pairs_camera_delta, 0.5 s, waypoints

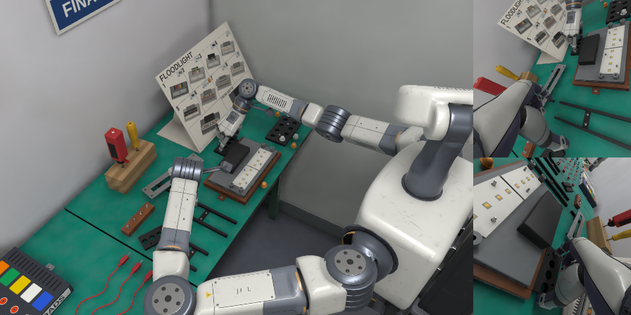R -32 -53 1511, -18 59 78, -58 58 -57, 50, tips 15 0 124, 15 87 125, 6 44 69, -10 40 61, -21 40 55. L -131 95 1191, 0 69 72, 24 70 -67, 55, tips 15 1 125, 15 -95 126, 6 -44 74, -10 -40 66, -22 -39 60. Base. Camera 1068, 0 -69 -72

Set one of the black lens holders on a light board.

R: position x=+1 y=-13 z=-15 rotation rx=-0.5 ry=+0.4 rz=+0.4 grip=-15 thumb thumb_x=+1 thumb_y=+7 thumb_z=+0 index index_x=+0 index_y=-6 index_z=+0 middle middle_x=+0 middle_y=+0 middle_z=-3 ring ring_x=-1 ring_y=+2 ring_z=-2 little little_x=+0 little_y=+0 little_z=-1 | L: position x=+0 y=+0 z=+0 grip=-1 thumb thumb_x=+0 thumb_y=-1 thumb_z=+0 index index_x=-1 index_y=+0 index_z=+0 middle middle_x=+0 middle_y=+1 middle_z=+0 ring ring_x=+0 ring_y=-1 ring_z=+0 little little_x=+1 little_y=+0 little_z=+1 | base forward=+0 left=+0 turn_left=+0.0
